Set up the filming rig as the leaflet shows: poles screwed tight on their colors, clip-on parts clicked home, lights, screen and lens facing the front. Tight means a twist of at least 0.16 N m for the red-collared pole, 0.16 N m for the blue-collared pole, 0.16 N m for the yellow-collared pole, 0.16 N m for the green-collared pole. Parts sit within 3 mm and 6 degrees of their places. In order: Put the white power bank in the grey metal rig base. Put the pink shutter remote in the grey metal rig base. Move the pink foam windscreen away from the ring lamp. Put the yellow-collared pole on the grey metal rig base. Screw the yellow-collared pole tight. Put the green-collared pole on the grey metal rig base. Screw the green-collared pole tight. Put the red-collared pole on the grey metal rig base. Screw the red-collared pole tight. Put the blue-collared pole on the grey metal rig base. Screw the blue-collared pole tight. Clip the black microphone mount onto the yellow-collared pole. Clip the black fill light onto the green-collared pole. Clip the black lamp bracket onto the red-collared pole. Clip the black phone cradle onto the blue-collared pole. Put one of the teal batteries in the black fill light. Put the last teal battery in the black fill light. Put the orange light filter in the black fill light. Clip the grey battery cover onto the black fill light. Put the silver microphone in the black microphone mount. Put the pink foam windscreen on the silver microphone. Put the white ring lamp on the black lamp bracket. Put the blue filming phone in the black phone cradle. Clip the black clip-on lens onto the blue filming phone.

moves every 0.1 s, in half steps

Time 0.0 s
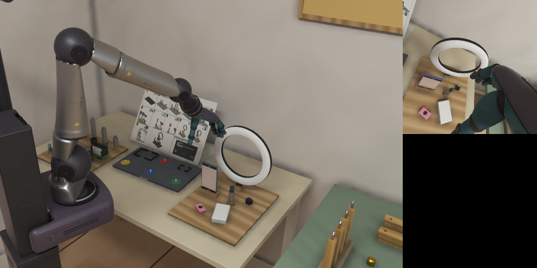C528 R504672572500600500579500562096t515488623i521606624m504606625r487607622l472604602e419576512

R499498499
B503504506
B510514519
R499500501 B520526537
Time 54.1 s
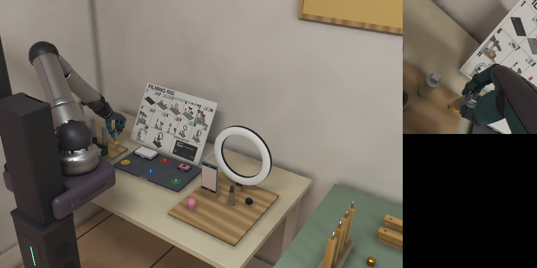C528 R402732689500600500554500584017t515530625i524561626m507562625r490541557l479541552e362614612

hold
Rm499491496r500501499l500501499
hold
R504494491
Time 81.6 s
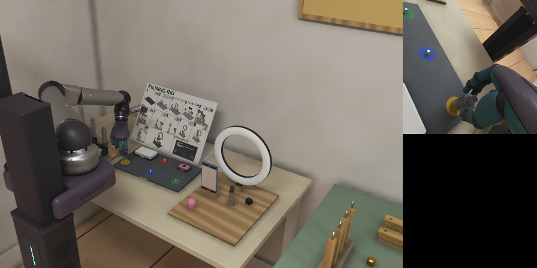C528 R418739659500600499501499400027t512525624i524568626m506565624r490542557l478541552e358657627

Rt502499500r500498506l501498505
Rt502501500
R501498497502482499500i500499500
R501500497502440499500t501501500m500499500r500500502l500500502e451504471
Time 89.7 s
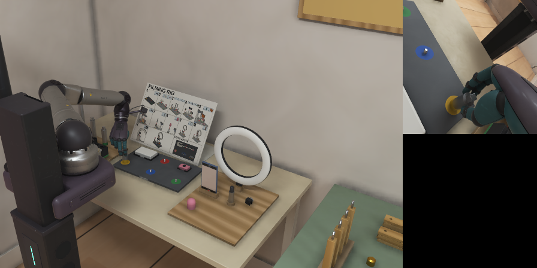C528 R417740659500600499498499400017t513530625i524563625m506561625r489543556l478541551e358656627

Rt499498500i500502500m500502500
Rt500496500i500504500m500504500
Rt502496500i500505500m500506500r500499502l500499501
Rt503497500i500503500m500506500r500499504l500499503
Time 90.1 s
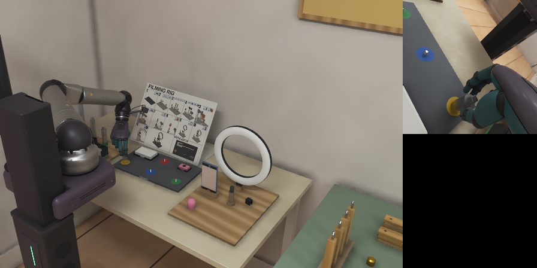C528 R418739659500600499497499400025t512526625i524567625m506565626r489542556l478541551e359656627

Rt502499500m500504500r501497505l501497504
Rt501501500m500501500r500499506l501499505
R499498498502470499500t501501500m500499500
R501500497502424499500r500501503l500500503e440508466
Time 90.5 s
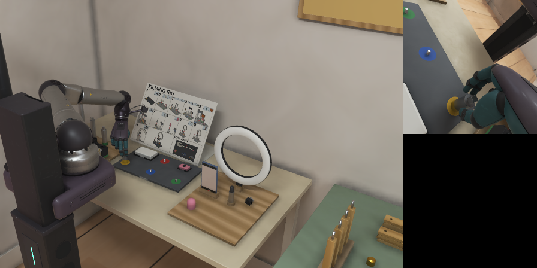C528 R418739659500600500501500400028t514525625i524568626m506569626r490540563l478539557e358656627

R499500498502384499500r500500502
R499500498500364500500r500500502l500500502e393502423
R499498498500356500500
R501496497499354498500
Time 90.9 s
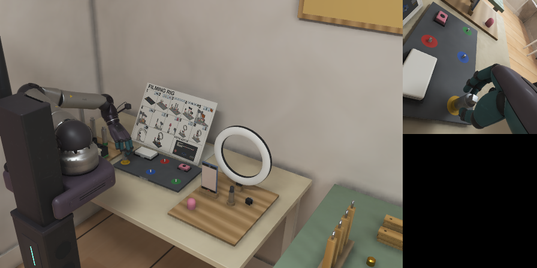C528 R418740659499600501575501434028t515526625i524568626m506568626r490541566l478539559e342656616

R501496497499354498500e426458417
R499498498501354497500
R501498497501360497500
R500498496501370497500
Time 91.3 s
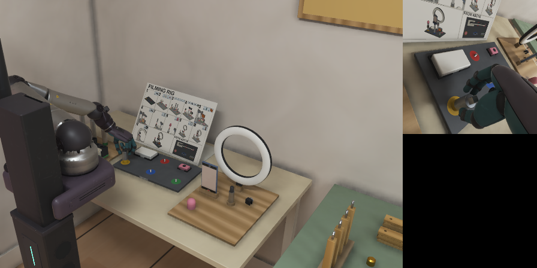C528 R418740659498600499599502513028t515526625i524568626m506568626r490541566l478539559e333644605

R504498494501382497500t500506500i500494500m500494500
R504498494501390497500
R501496497504396498500t500501500i500494500m500494500e738338551
R497490504504408500500t500503499i500498499
